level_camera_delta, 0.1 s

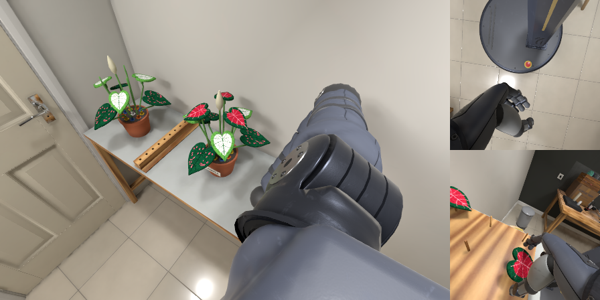R 224 747 290, 12 97 19, 79 2 -61, 86, tips 15 -4 124, 24 97 125, 6 97 125, -10 40 66, -21 39 60. L -51 1042 -416, 22 59 -78, 9 -80 -59, 21, tips 15 -29 124, 21 -64 125, 4 -65 125, -12 -65 122, -28 -67 109. Base. Head -56 49. Camera 1636, 0 75 66, 100 0 0

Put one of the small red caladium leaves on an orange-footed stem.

R500508500500500500499t500500500i500500500m500500500r500500500l500500500 L500500500500500500501t500500500i500500500m500500501l500500500
